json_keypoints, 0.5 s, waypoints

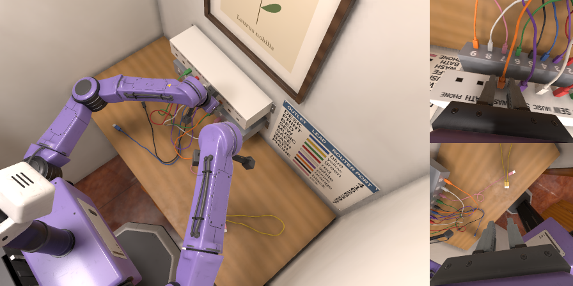R 449 -77 403, -13 11 -99, -64 -77 0, 27. L 668 143 245, 50 1 -87, -1 100 0, 27. Base. Camera 290 -303 1220, 26 31 -91, 78 -63 1
{"right": {"points": [464.6, -90.1, 521.4, 463.8, -58.9, 403.2, 434.0, -95.1, 403.1]}, "left": {"points": [607.7, 141.7, 349.5, 667.4, 165.9, 245.6, 667.8, 119.2, 245.4]}, "base": [0.0, 0.0, 0.000]}

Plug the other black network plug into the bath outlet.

{"right": {"points": [464.5, -90.1, 521.5, 463.7, -58.8, 403.3, 433.9, -95.0, 403.3]}, "left": {"points": [573.1, 145.4, 386.5, 632.7, 170.1, 282.7, 633.7, 123.4, 282.7]}, "base": [0.2, 0.0, 0.000]}
